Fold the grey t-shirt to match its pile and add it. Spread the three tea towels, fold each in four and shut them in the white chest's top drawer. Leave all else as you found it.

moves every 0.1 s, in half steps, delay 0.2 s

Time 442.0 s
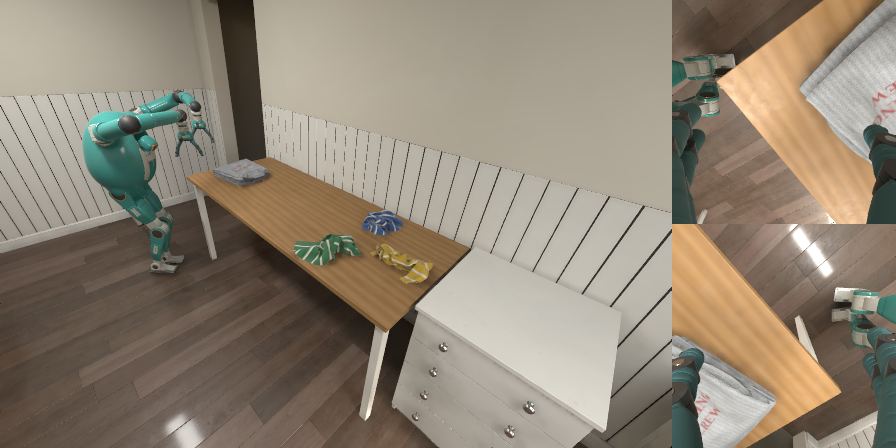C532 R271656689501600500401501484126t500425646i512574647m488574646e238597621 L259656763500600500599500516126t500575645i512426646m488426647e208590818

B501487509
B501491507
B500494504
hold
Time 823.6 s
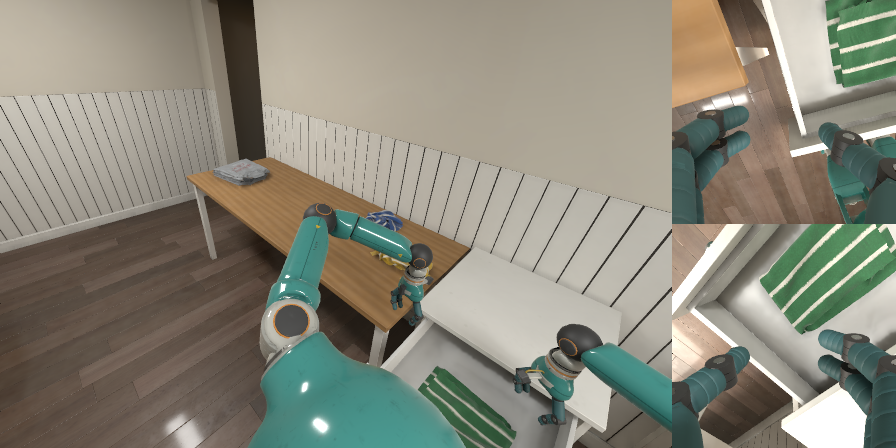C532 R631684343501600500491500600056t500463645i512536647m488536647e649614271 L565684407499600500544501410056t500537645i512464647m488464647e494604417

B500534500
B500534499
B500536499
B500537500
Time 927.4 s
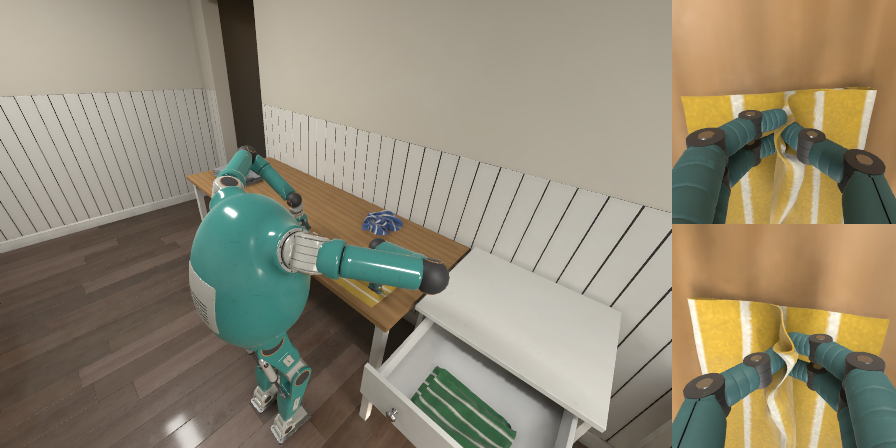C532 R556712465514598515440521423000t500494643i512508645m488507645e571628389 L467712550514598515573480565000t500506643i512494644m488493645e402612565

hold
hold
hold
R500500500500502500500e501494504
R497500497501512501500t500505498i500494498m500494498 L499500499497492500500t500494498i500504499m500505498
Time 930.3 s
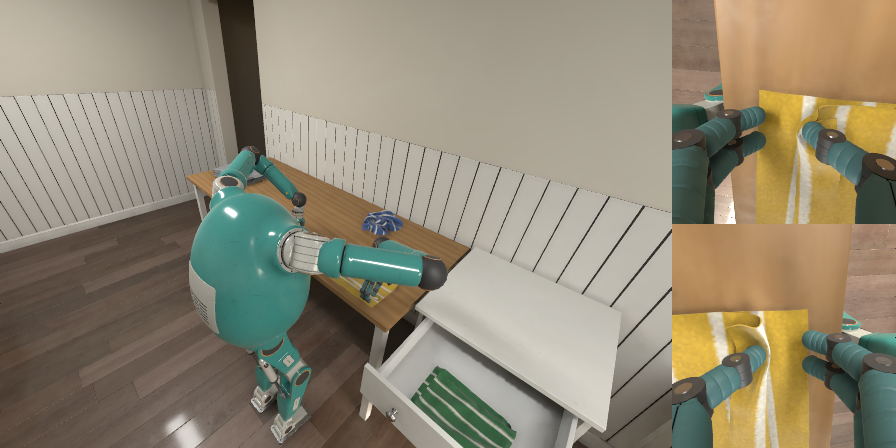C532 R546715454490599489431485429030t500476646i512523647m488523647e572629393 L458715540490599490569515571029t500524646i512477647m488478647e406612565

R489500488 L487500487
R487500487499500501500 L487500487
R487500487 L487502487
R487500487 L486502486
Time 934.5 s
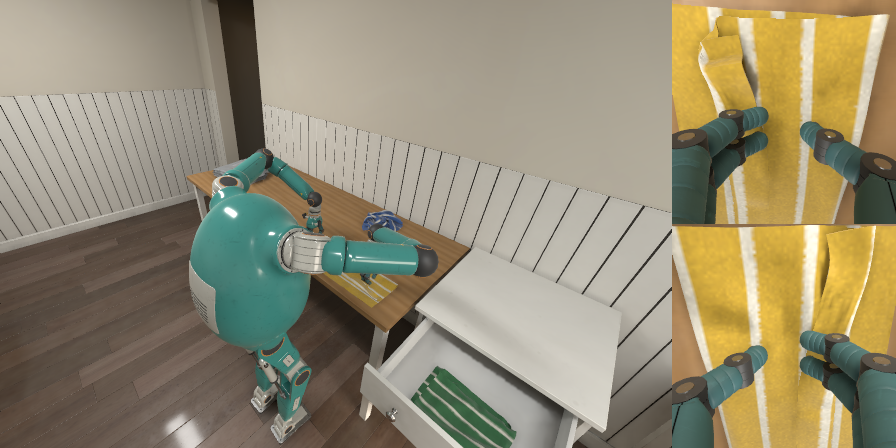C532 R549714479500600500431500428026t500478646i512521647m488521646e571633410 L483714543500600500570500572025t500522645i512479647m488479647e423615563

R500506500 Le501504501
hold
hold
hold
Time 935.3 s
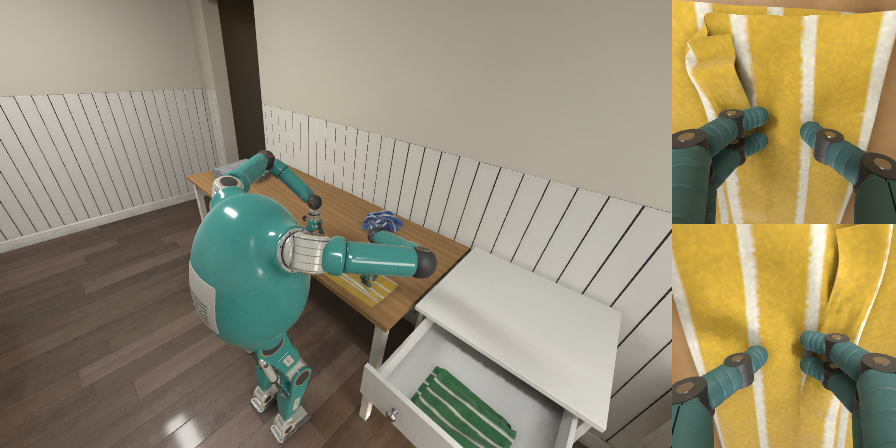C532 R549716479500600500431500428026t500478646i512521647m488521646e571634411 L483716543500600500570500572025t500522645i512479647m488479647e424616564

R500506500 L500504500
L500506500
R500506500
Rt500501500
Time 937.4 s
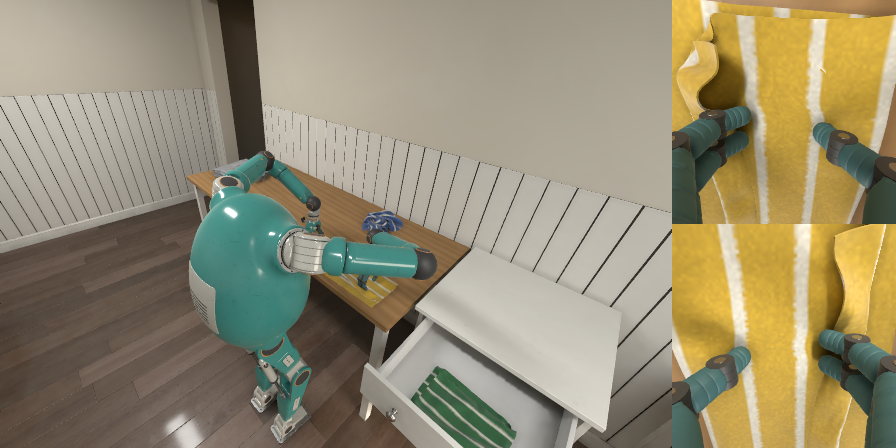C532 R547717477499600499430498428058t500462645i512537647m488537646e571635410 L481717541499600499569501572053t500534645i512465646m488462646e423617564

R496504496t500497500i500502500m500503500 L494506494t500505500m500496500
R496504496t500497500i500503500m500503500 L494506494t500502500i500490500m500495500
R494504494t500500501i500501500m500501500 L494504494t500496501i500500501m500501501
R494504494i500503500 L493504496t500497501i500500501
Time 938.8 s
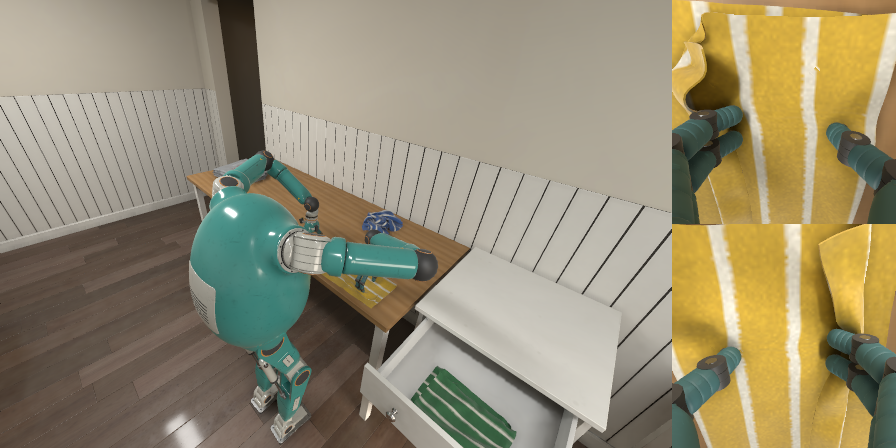C532 R545717475499600499430498428070t500456645i512543647m488543647e572635409 L479717539499600499569501572069t500544645i512458646m488457646e422617564

R494502494499498501500t500495500i500507499m500508499 L494504494500500503500i500490500m500493500
R494502494t500493500i500506499m500508499 L494504494t500509500i500488500m500491500
R496504496t500494500i500502500m500503500 L494504494t500508500i500489499m500496500
R496504496t500493500i500502500m500502500 L493504496t500510499i500493499m500497500
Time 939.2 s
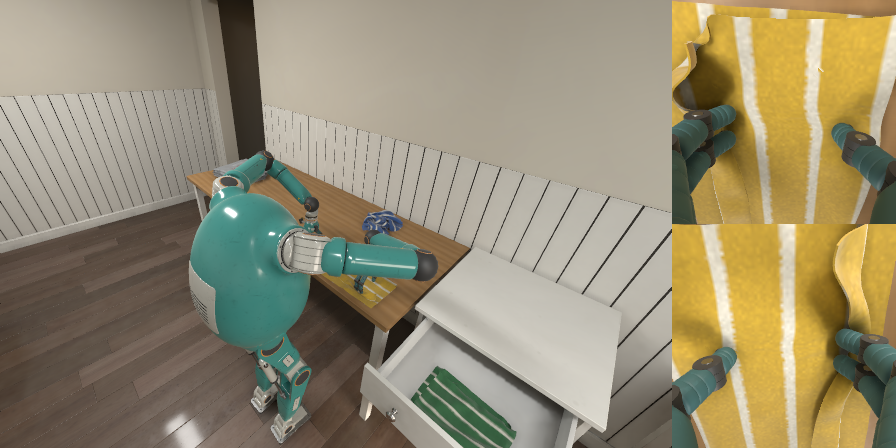C532 R544717474498600498431498428083t500451645i512551646m488551646e572635408 L478717538498600498569503572083t500550645i512449647m488450646e422617564

R496504496t500493500 L494504497i500499500
R496504496t500492500i500503501m500503501 L496504496t500509499i500500501m500496500
R496504496t500492500m500504501 L496504496m500495500
R497504497t500491499i500506500m500507500 L496504496t500509500i500497500m500491500
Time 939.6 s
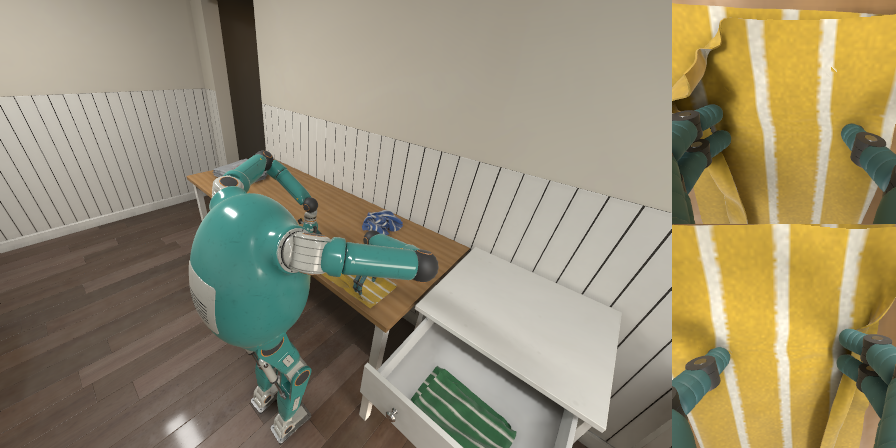C532 R543717473499600499431498428090t500445645i512552646m488552646e572635408 L477717537498600499569502572094t500557645i512444646m488448647e422617564

R496504496t500492499m500507500 L494504497i500496500m500491500
R496504496t500491499i500508500m500510500 L493504496t500509499i500492499m500490499
R494504494i500507499m500511499 L494504494t500508499i500492499m500492499
R494504494t500493499i500508500m500513499 L496504496t500509498i500490499m500489499
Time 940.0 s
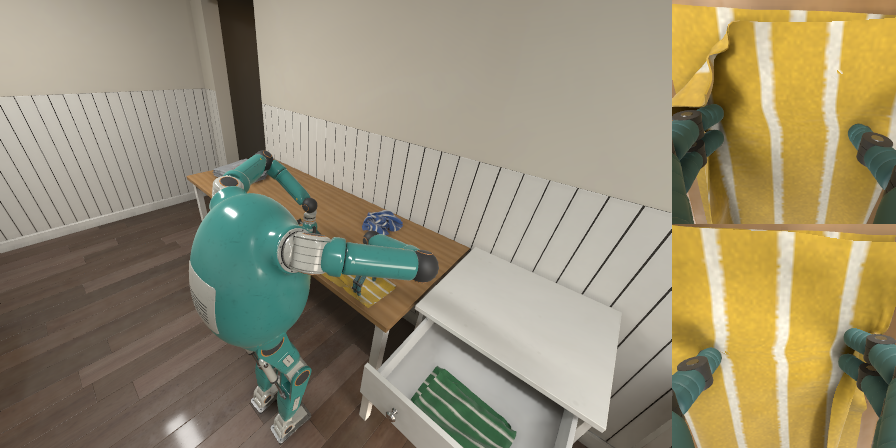C532 R543717473498600499431498428099t500439645i512556647m488554647e572635407 L476717536498600498570503572103t500563645i512443647m488441647e422616564

R494504494t500495499i500505500m500511498 L494504497t500508499
R496504496t500493499i500504500m500512498 L494504497t500508499i500495500m500492499
R496504496i500501500m500508498 L496504496t500505499
R496502496t500495499i500502500m500508498 L496504496t500505499i500495500m500494499
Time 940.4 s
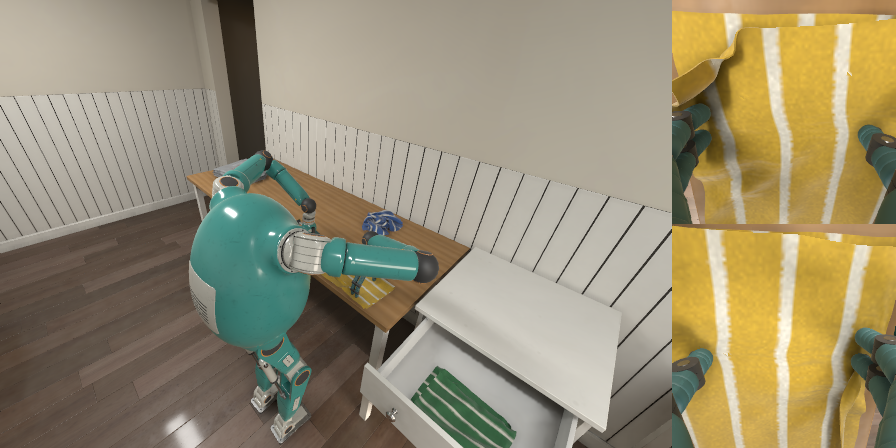C532 R542717472498600498431498428116t500432644i512565647m488565647e572635407 L475718535498600499570502572122t500571644i512433646m488431646e421617564

R497502497t500497500m500499500 L496504496t500502500m500497500
R497504497t500498500i500504500m500498501 L494504494t500502501i500493500m500499501
R496504496t500500501i500504500m500497502 L494504494t500500501i500494499m500502501
Rt500501501 L494504494t500498502i500495499
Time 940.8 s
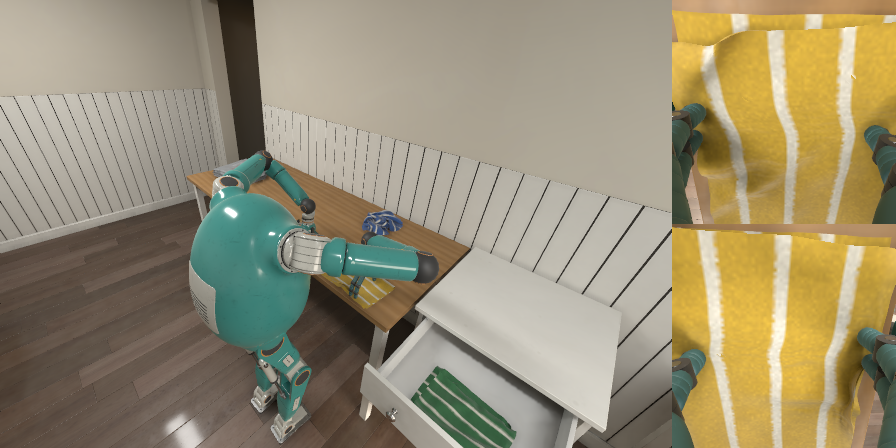C532 R541717471498600498431498428126t500426644i512567647m488571645e572635406 L474718534498600499569502572126t500576644i512428647m488424645e421617564

Rt500503502i500502500 Lt500495503m500502501
R499502499t500504502m500499500 Lt500494503i500499500
Rt500505502 Li500502501
R499504499t500506502i500499500m500498500 Lt500494502i500503501
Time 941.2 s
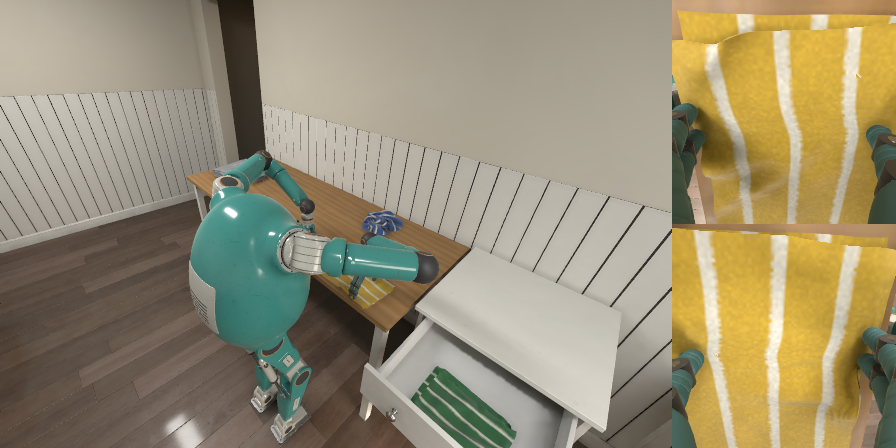C532 R540717470498600499431498428126t500425644i512571647m488570647e572635406 L474718534498600499569502572126t500576645i512423646m488426646e420617564

Rt500509503i500495501m500496501
R499502499t500512503i500492502m500493502 L497502500t500494502i500503500
R499496499t500511503m500494502 L497496500t500494502m500501500
R499488499t500508502i500497501m500497501 L499488499t500495502
R500480500t500503501 L499478499
R501472501499502501500t500502500i500499500m500499500 L500470500500502500500t500500501i500501500m500501500
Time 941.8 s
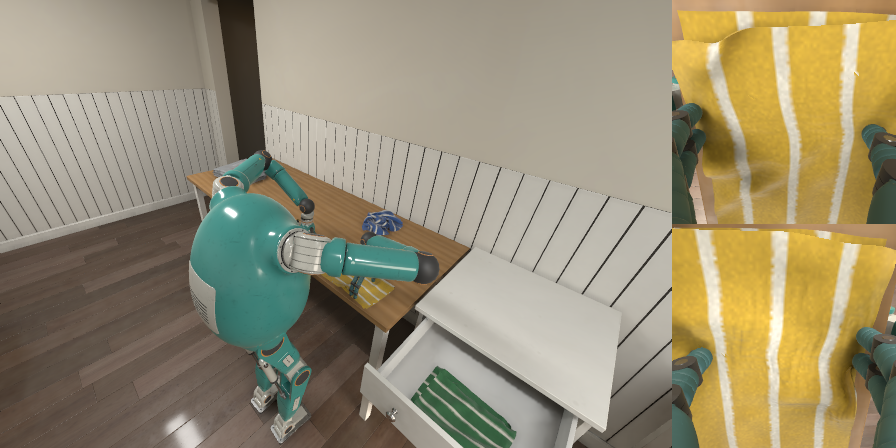C532 R540716470498600499431498428112t500435647i512564648m488564648e572634406 L473717534498600499569502572126t500572646i512428646m488427647e420616564

R500470500500506500500t500495498i500503498m500503498 L500468500500504500500t500498500i500504501m500503501
R500470500500510500500t500499498i500500498m500499498 L501468499500506500500t500499498i500506500m500505500
R501470501500514500500t500499499i500502499m500502499 L503468500500508500500
R503470500500516500500t500505500i500499500m500498500 L501468501500510500500t500499499i500504500m500504500
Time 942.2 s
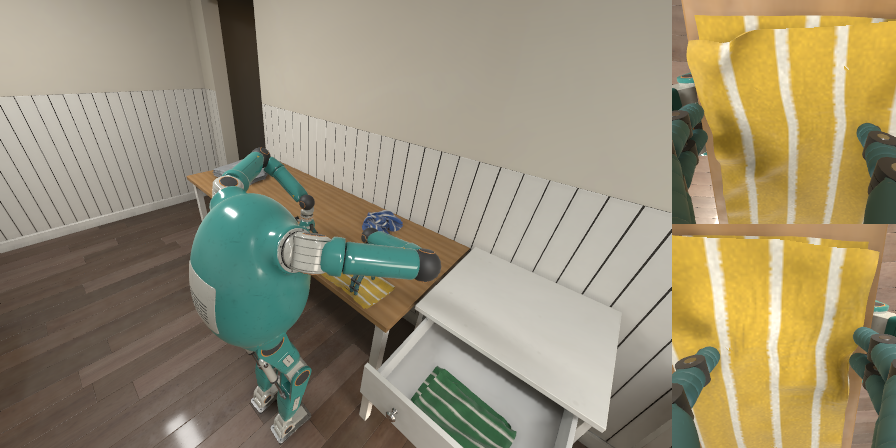C532 R540710470498600498429498430112t500435647i512565647m488564647e572631405 L473710534498600499571502571122t500569647i512430647m488429647e418612564

R504470499499518499500t500505500i500495500m500495500 L503470503499510499500t500497500i500505500m500504500
R504470499499520499500i500489500m500495500 L506470503499510499500t500491500i500505500m500509500
R507470499500520500500i500496500m500495500 L506470503500510500500t500491500i500505500m500509500e499478496
R509470497500518500500t500507500i500493500m500495500 L507470504500512500500t500491499i500509500m500507499e500476494
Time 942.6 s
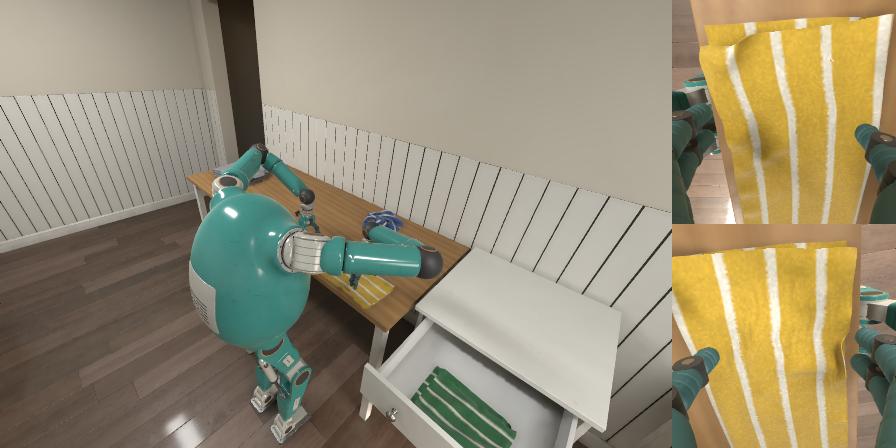C532 R541704470498600498422498438107t500438646i512564647m488562647e573628404 L474704534499600499575502566115t500567646i512435647m488434647e416609564

R510470499501518499500t500508500m500495500 L510470504500512500500t500493500i500505500
R510472499500518500500t500508500i500490500m500490500 L511472506500510500500t500494500i500509500m500508500
R511474497500518500500t500507500i500496500m500495500 L510472507500510500500t500494500i500505500m500505500
R513472496500520500500t500506500i500491500m500491500 L510472507500512500500t500494500i500510500m500510500
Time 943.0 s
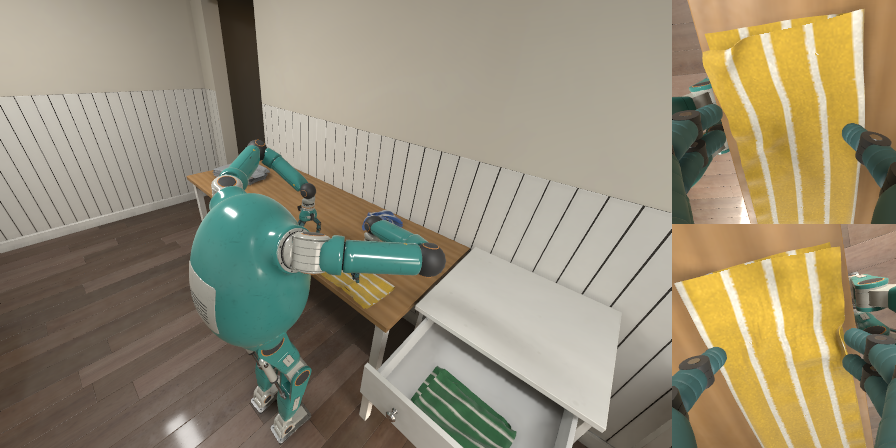C532 R543697470499600499412499452091t500446646i512554647m488555647e573624402 L476697535499600499581502559094t500555646i512444647m488444646e416603563

R513472496500520500500t500506500i500496500m500495500 L513472507500512500500t500493500i500505500m500505500
R514472497499518499500t500506500i500491500m500490500 L513472507500510500500t500493500i500509500m500509500
R517472497500518497500t500506500i500495500m500495500 L514474509500510500500t500494500i500505500m500505500
R517474495501518499500t500506500i500491500m500491500 L514476509500510500500t500494500i500510500m500510500
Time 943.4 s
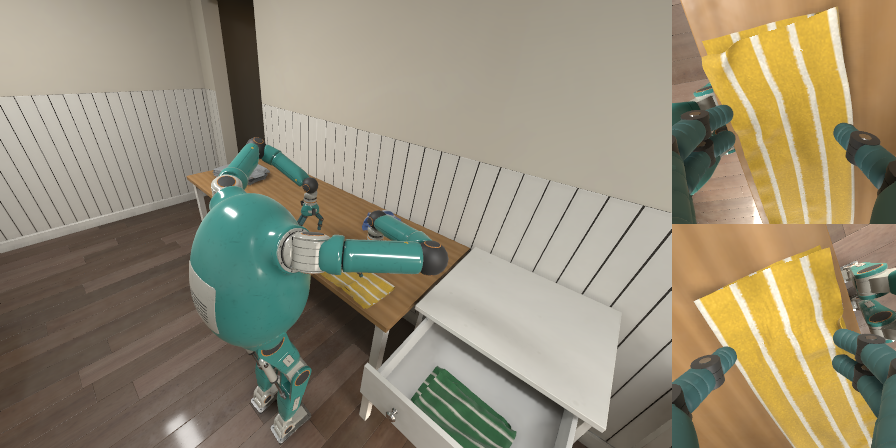C532 R546691469499600499406498465075t500454646i512546647m488546647e573620400 L478691537499600499586502552078t500548646i512453647m488453647e415601562

R514478495500516500500t500506500i500495500m500495500 L514478509501510499500t500494500i500505500m500505500
R514480497500514500500i500495500m500495500 L513482507501508499500t500492500i500505500m500505500
R511484497500510500500t500505500i500495500m500495500 L508486506500506500500t500496500i500505500m500505500
R509490497500508500500t500501500i500499500m500499500 L507490504500504500500t500495500i500505500m500505500
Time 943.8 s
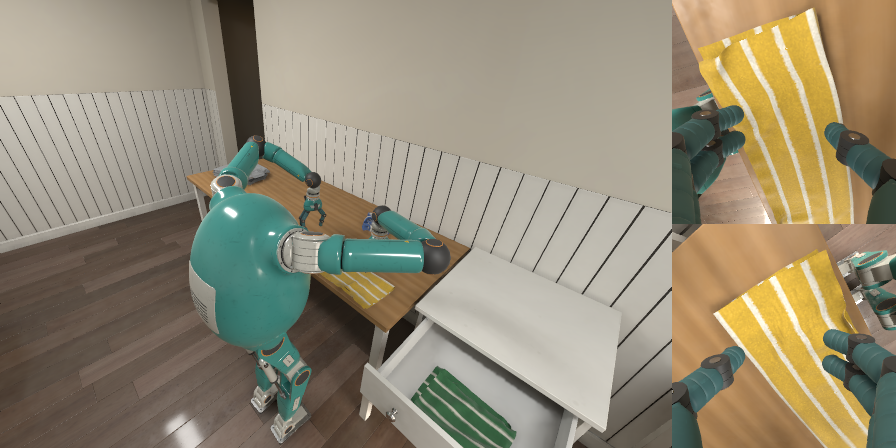C532 R549685468500600499403499477060t500461646i512538647m488538647e572617397 L481685539499600499589501545062t500540646i512461647m488461647e416599562

Rt500506499i500496500m500496500 Lt500498500i500501500m500501500
Rt500502500i500499500m500499500 Lt500493499i500504500m500504500
Rt500506499i500495499m500495499 Lt500498500i500501500m500501500
Rt500500499i500499500m500499500 Li500502500m500502500
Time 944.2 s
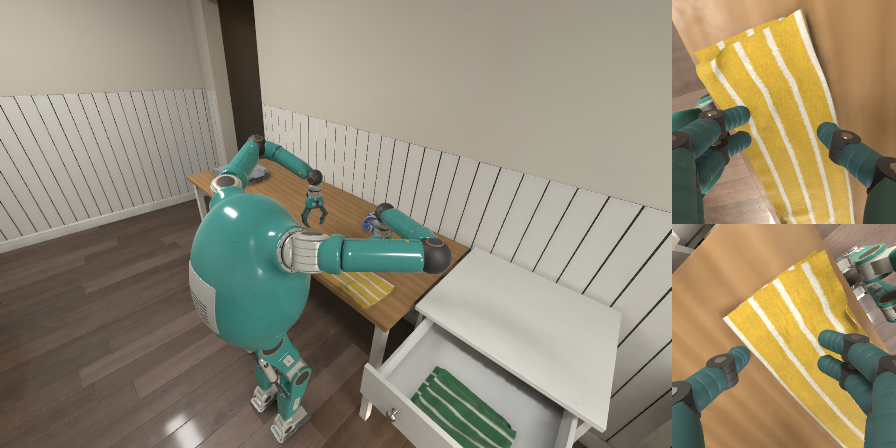C532 R551683468500600500402499482054t500464646i512535647m488535647e572616396 L483684539499600500590501543053t500535646i512465647m488465647e416598562

Rt500499500 Lt500502500 B500500498
B501499487
B503497470
B506495453
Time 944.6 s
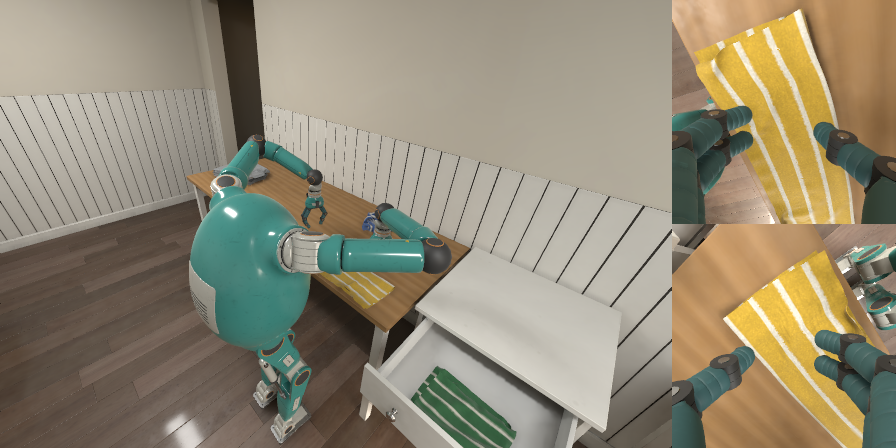C532 R551684467500600499402499482050t500466645i512533647m488533647e572616394 L483684539499600500590501543050t500534646i512467647m488467647e418598562

B507493442
B507493439
B506494443
B505495454
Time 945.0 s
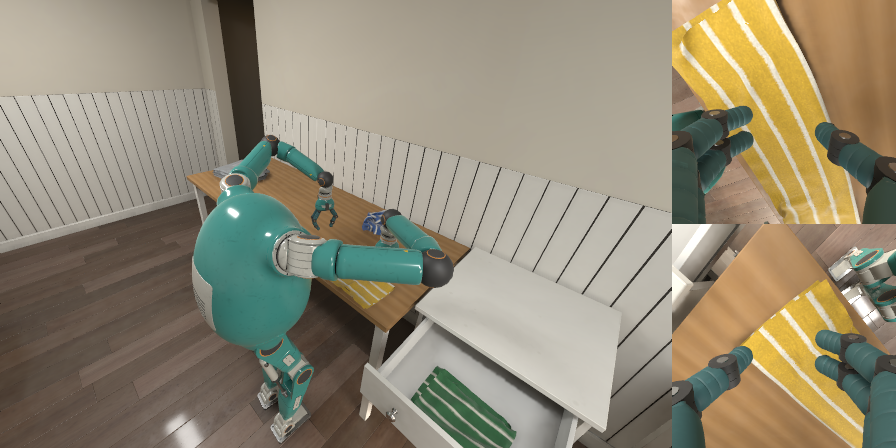C532 R556684454500600499400500494051t500466646i512533647m488533647e568616380 L498684534499600500595501531050t500534645i512467647m488467647e435598564

B503497470
B501499488
hold
hold
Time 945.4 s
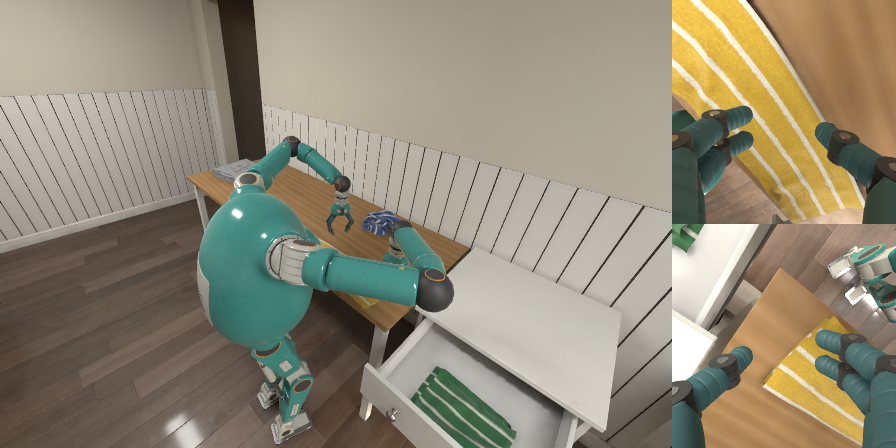C532 R561684438499600500400499509051t500466646i512533647m488533647e562616363 L514684525499600500598501517050t500534645i512467647m488467647e457598564

hold
hold
R500500500 L503500499
R495496504501508498500 L510496494500502500500
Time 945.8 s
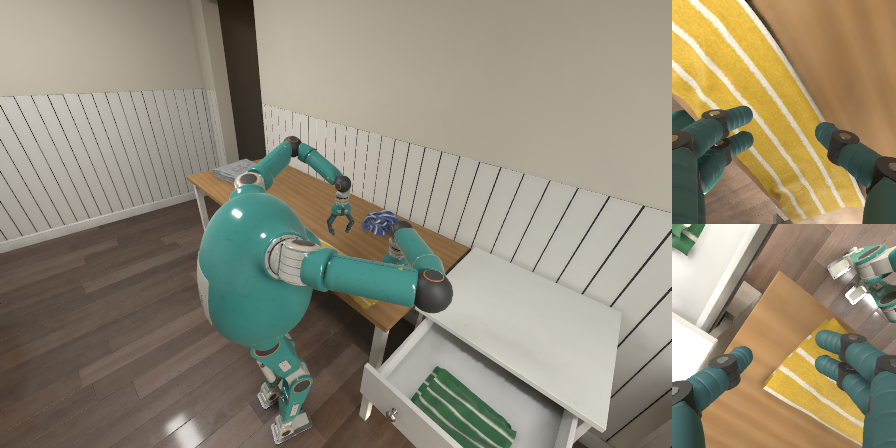C532 R560684438499600500400499508051t500466646i512533647m488533647e562616363 L514684525499600500598501518050t500534645i512467647m488467647e456598565

R489494510501514498500 L519492488501504498500
R485498514501522498500 L527496481501506498500
R481504517500526500500 L537502477501508498500
R480508518500530500500 L543506470500508500500
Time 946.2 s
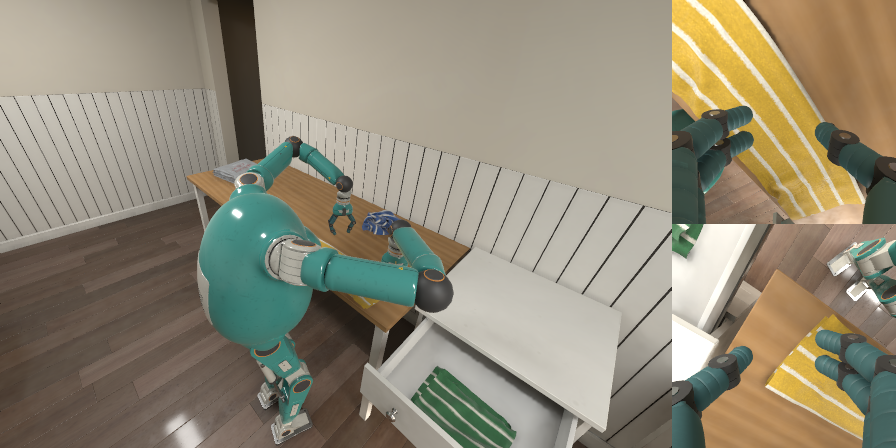C532 R559683439500600500401500516051t500466646i512533647m488533647e562616365 L517683524500600500599500516050t500534645i512467647m488467647e459598563

R480510518500534500500 L547506467500508500500
R478512517500534500500 L547508463500510500500
R479514516501534498500 L548510461501510498500
R480516514503534499500 L550512458501508498500
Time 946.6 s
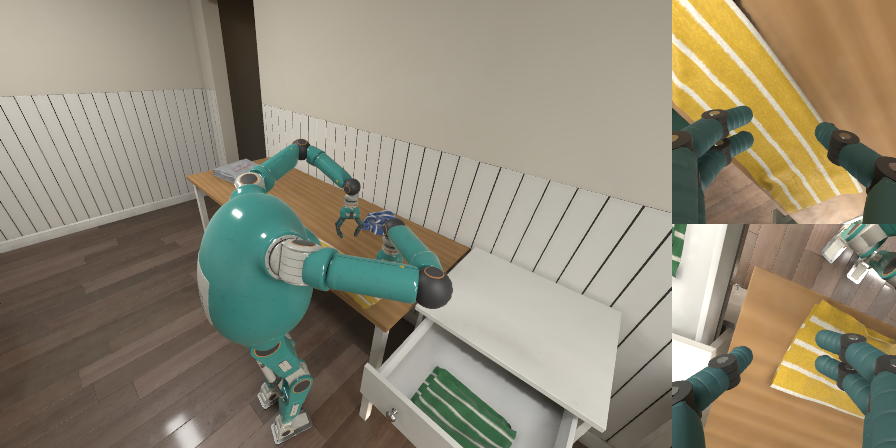C532 R554685443500600500408500538051t500466646i512533647m488533647e564619369 L526684517500600500600500509050t500534645i512467647m488467647e470601558

R481516512502534501500 L550512455500508500500
R482516510500532500500 L548514454498512499500
R483518509500530500500 L551516453499514497500
R483520509500528500500 L553520450501516498500e551516449
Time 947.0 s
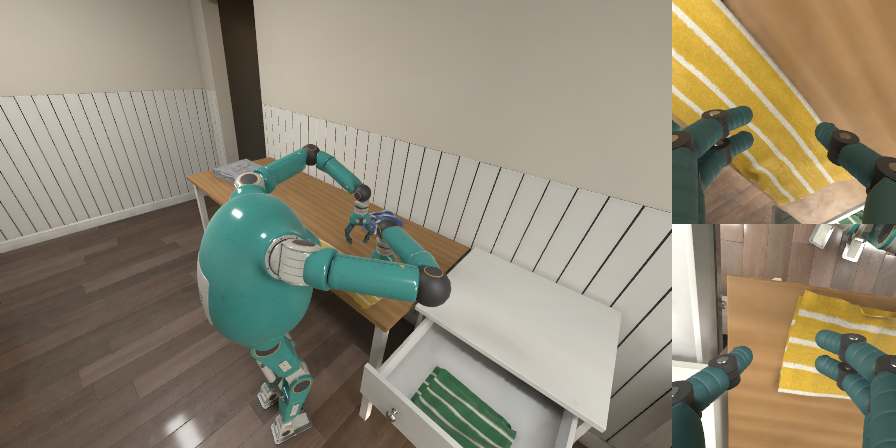C532 R550688446500600500420500561051t500466646i512533647m488533647e565621373 L537686508500600501600500502050t500534645i512467647m488467647e481605549

R484524507500528500500 L554524444500518500500
R485526505500530500500 L555528442500518500500
R484530504500530500500t500501500i500499500m500499500 L557532443500518500500
R485532503501528498500 L559534439501518498500
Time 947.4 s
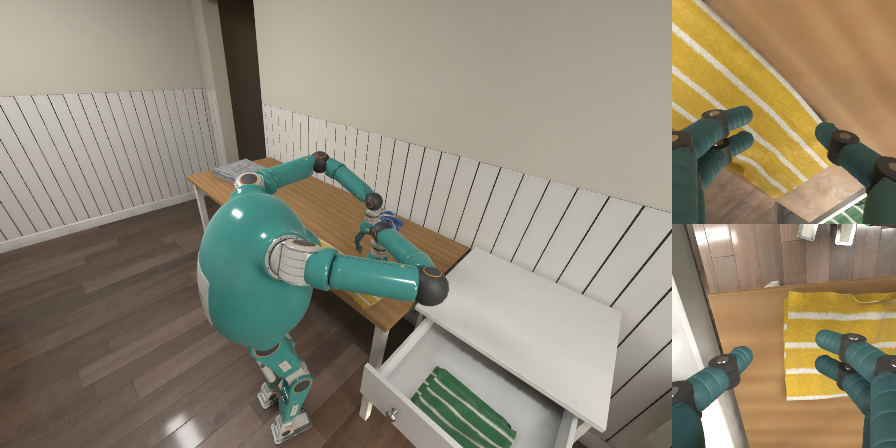C532 R547692448501600500433500575051t500466646i512533647m488533647e565624375 L547690498500600500600500491050t500534645i512467647m488467647e490608541

R486532501503526499500e499516506 L558536437499518497500
R487532499502526501500 L553534441499516497500
R488528500500522500500 L547532448500514500500
R491524499500518500500 L536526459500512500500
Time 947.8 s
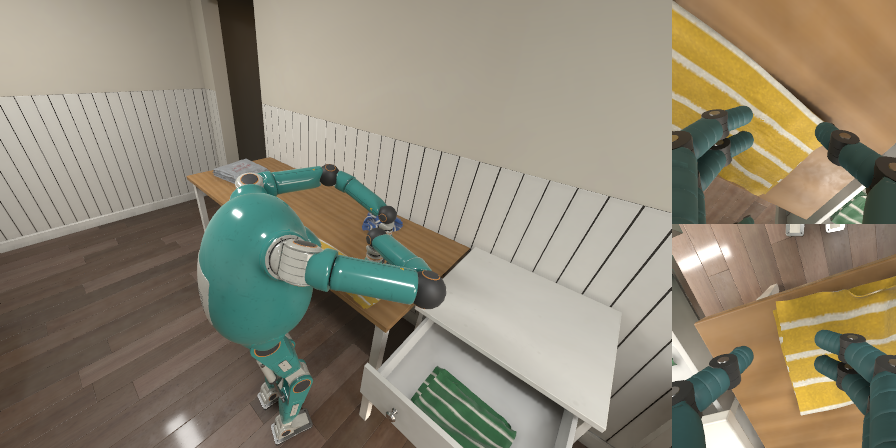C532 R544699448501600500451500587049t500466646i512533647m488533647e565629377 L559698485500600500597500478050t500534645i512467647m488467647e500617525

R494516499500512500500 L527520470501508498500
R498508499500506500500 L515510486
L505504496
R500500500 L500500500
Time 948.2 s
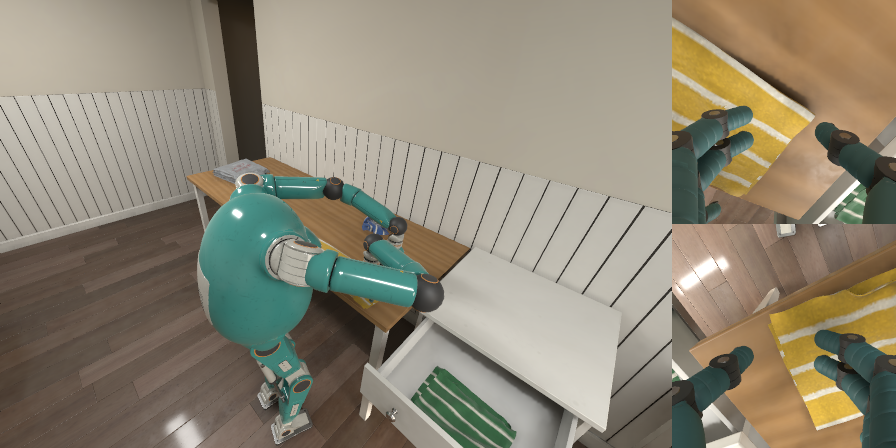C532 R542704448501600500464500593049t500466646i512532647m488533647e565632378 L568704475500600501595500469050t500534645i512467647m488467647e505625509

hold
E498500
R500500500 E481499
E453496
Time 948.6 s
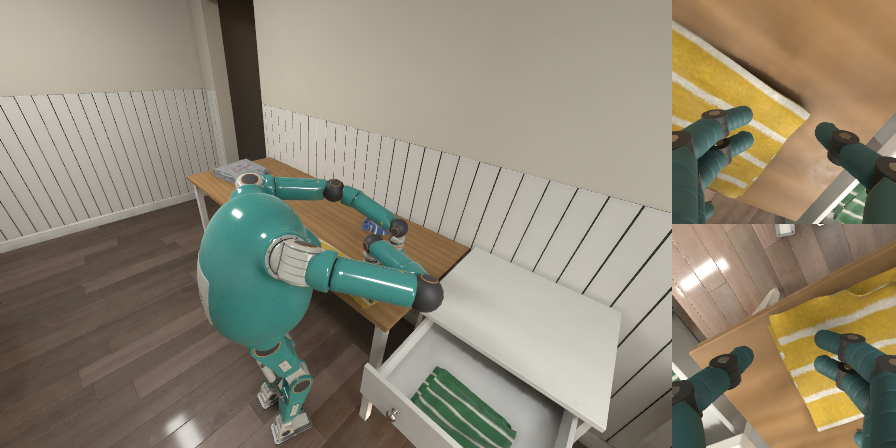C532 R542704448501600500464500593049t500466646i512532647m488533647e565632378 L568704475500600501595500469050t500534645i512467647m488467647e505625509

E425494
E412493
E421494
E449496
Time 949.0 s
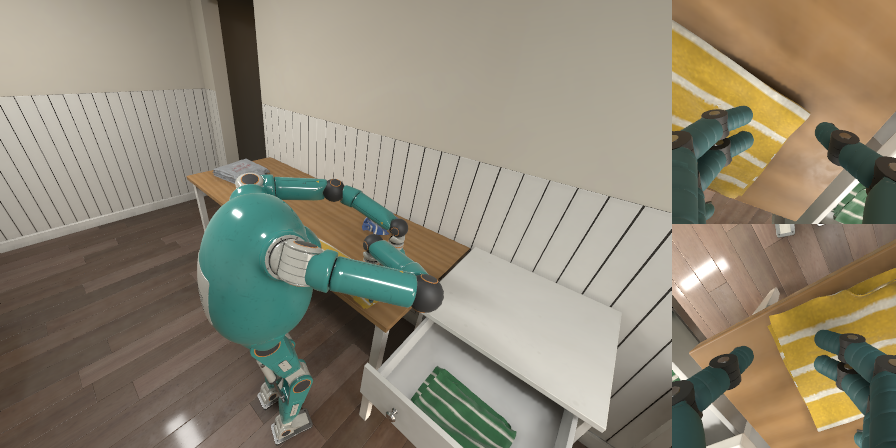C532 R542704448501600500464500593049t500466646i512532647m488533647e565632378 L568704475501600501595500469050t500534645i512467647m488467647e505625509

hold
hold
hold
hold
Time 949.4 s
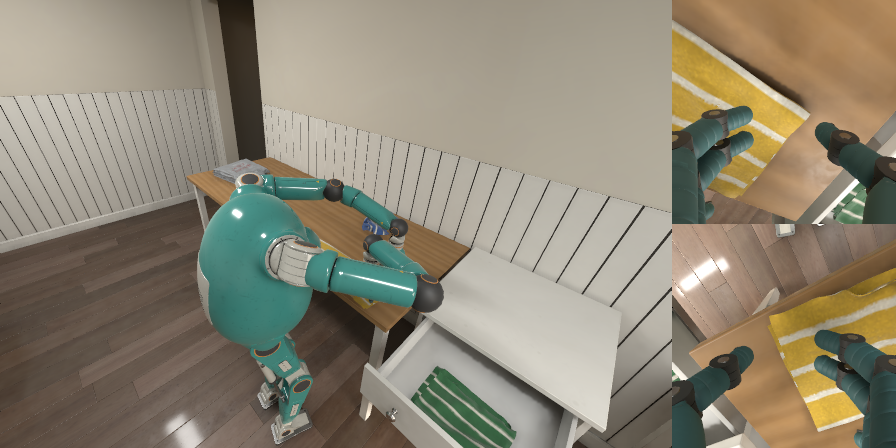C532 R542704448501600500464500593049t500466646i512532647m488533647e565632378 L568704475501600501595500469050t500534645i512467647m488467647e505625509

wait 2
R498506502 L500506500
R497512506502500500500 L500514500500500502500
R495520508502500502500 L498522500
R495526508504498502500 L498526498500500504500
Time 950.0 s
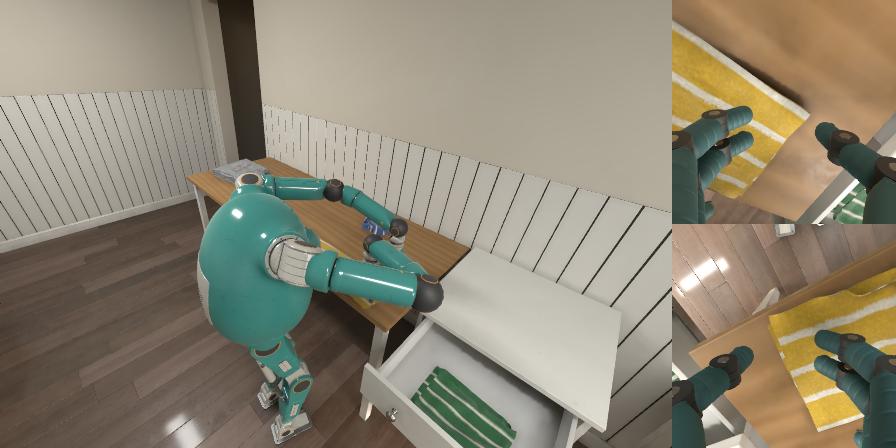C532 R541705449501600500464500593049t500466646i512532647m488533647e565633378 L568705475500600501595500469050t500534645i512467647m488467647e505626509

R495530508 L498528500502500504500
R497530506504498502500 L498530500502500504500
R498530504 L498530500
R498528502 L498528498500500502500
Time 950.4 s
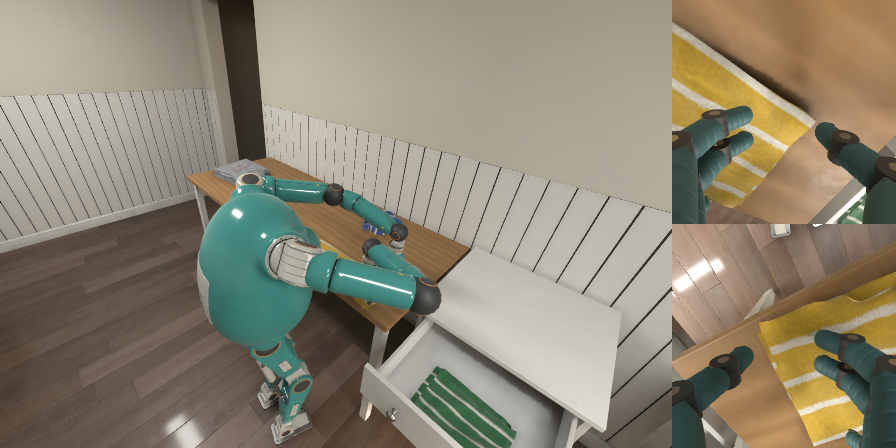C532 R540710450499600503463497593049t500466646i512532647m488533647e565637379 L568710474497600501595503469050t500534645i512467647m488467647e505630506

R500520502502500500500 L500522500
R500514500 L500514500
L500508500
R500502500
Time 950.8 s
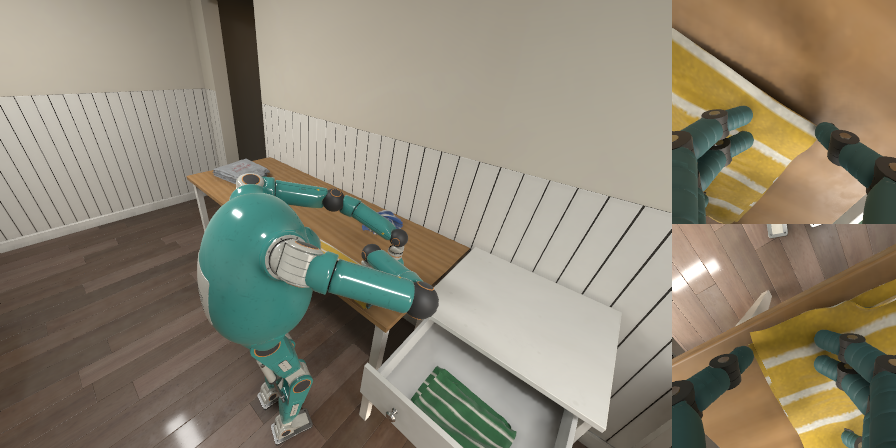C532 R540716451498600504463495593049t500466646i512532647m488533647e564640378 L567716474496600501595504469050t500534645i512467647m488467647e505634503

L500500500
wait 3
L500502500
hold
hold
